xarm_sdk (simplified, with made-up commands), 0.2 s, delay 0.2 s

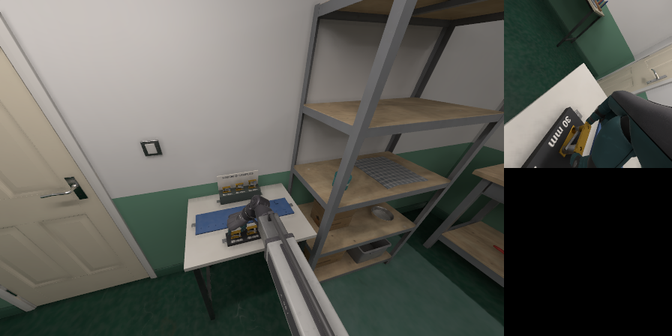R 577 312 58, 25 10 -96, -37 93 0, 25, tips 15 15 122, 15 79 123, 7 32 69, -8 29 65, -17 31 56. Base. Camera 43 180 783, 84 8 -53, 9 -100 0
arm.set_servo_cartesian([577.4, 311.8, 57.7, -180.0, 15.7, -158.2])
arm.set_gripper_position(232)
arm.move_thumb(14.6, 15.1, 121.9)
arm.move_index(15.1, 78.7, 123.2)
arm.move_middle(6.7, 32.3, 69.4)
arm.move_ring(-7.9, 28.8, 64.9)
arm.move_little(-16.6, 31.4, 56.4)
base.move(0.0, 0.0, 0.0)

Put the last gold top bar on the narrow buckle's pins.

arm.set_servo_cartesian([577.5, 311.8, 57.9, -180.0, 15.7, -158.2])
arm.set_gripper_position(288)
arm.move_thumb(14.5, 10.8, 122.1)
arm.move_index(14.9, 83.1, 123.1)
arm.move_middle(6.7, 33.3, 75.4)
arm.move_ring(-8.2, 29.3, 70.0)
arm.move_little(-17.0, 31.9, 60.2)
